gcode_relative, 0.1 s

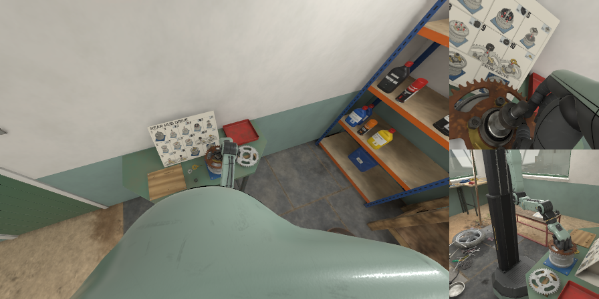R 597 -135 143, 0 0 -100, 99 -16 0, 4, tips 22 39 129, 24 74 131, 8 52 89, -14 49 80. Base. Head -14 58. Camera 97 -17 993, 52 -13 -84, -24 -97 0

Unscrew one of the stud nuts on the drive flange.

G91 G1 X0.0 Y0.0 Z0.0 A0.0 B0.0 C0.5 S0.3
M100 (thumb) 0.0 1.5 0.0
M100 (index) 0.5 -1.5 0.0
